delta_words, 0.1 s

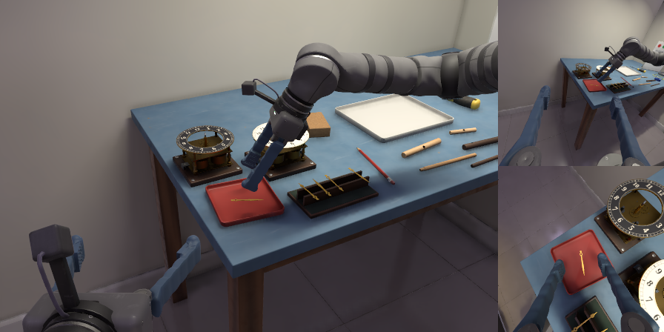R 4 501 773, -48 88 -1, -3 0 100, 70. L -136 362 386, 2 26 97, 100 -1 -2, 124. Camera 578, 0 53 85, 100 0 0

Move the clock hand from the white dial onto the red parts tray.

R right 17 up 37 tipright 4 open 1 L right 0
